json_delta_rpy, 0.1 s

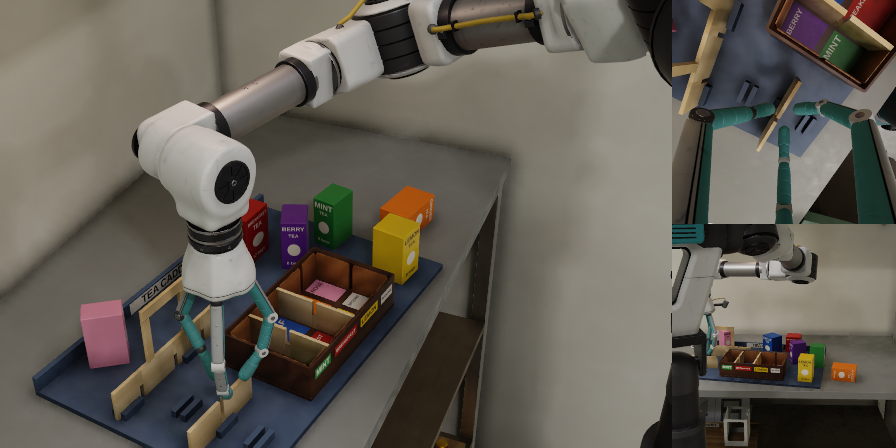R 503 -205 78, 0 0 -100, -81 58 0, 26, tips 0 -19 199, 17 10 199, -17 10 200. Base. Camera 445 659 869, -7 -83 -55, -100 9 0

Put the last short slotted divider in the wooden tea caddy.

{"arm": {"position": {"x": -0.4, "y": 0.1, "z": -3.2}}}
